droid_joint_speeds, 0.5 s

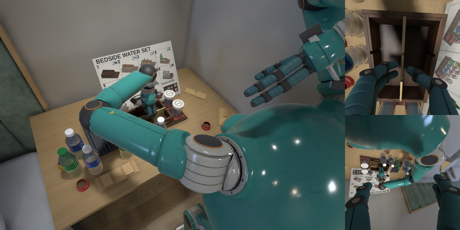R joints 139 27 -28 123 109 -97 21, 107 92 525, 32 54 -78, -59 76 28, 126, tips 0 -75 146, 12 74 147, -12 74 147. L joints 74 57 -66 94 -100 84 62, 494 216 71, 0 0 -100, 99 16 0, 16, tips 0 17 145, 12 -16 146, -12 -16 146. Torso joints 471. Base. Camera -110 411 775, 58 -32 -75, -39 -92 9

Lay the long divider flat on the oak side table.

[0.00, 0.00, 0.00, 0.00, 0.00, 0.00, 0.00, 0.00, 0.000, 0.000, 0.000, 0.000, 0.000, 0.000, 0.000, 0.000, 0.000, -0.03, -0.02, -0.02, -0.02, -0.03, -0.04, -0.02, 0.93, 0.000, -0.007, 0.002, 0.000, 0.008, 0.002, 0.000, 0.008, 0.002, 0.000, 0.000, 0.000, 0.000]
